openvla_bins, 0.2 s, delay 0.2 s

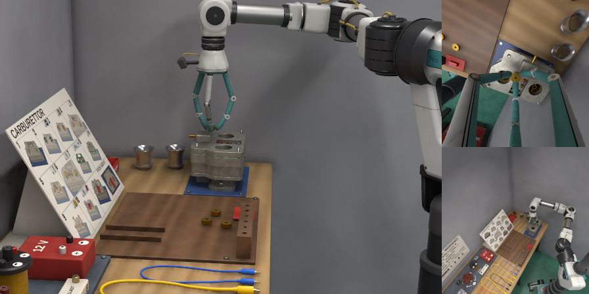R -24 -55 1924, -2 96 28, 19 -27 94, 18, tips 0 -15 199, 15 8 199, -13 8 199. Base. Camera 644, 2 -96 -28

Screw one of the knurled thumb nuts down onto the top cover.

124 121 145 129 72 111 6 128 128 128 128 128 128 128 128 128 128 128 128
